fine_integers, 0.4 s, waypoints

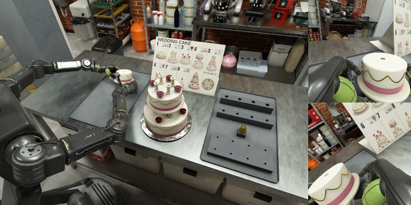R 659 156 36, 25 83 -50, 94 -34 -9, 39, tips 16 10 124, 15 84 125, 6 43 74, -10 40 66, -22 39 59. L 659 275 23, 16 -73 -66, -99 -16 -5, 37, tips 15 -10 124, 16 -80 125, 6 -44 75, -10 -40 66, -22 -39 60. Base. Camera 145 -713 826, 45 55 -70, 73 -68 -7
65918,15561,3618,-18931,-12616,-10193,3864,1567,982,12399,1502,8353,12525,570,4338,7406,-1002,4000,6584,-2156,3925,5938,65875,27492,2304,18780,-16319,8939,3708,1489,-964,12443,1588,-7982,12517,598,-4361,7470,-977,-3999,6622,-2158,-3900,5977,0,0,0

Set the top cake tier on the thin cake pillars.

65830,15597,3357,-19148,-12081,-9457,3918,1699,967,12415,1504,8413,12523,592,4340,7433,-1021,4007,6618,-2135,3901,5945,65660,27977,2547,19643,-14020,9287,3879,1485,-976,12445,1466,-8382,12516,626,-4361,7435,-958,-4001,6580,-2128,-3905,5916,1,10,0
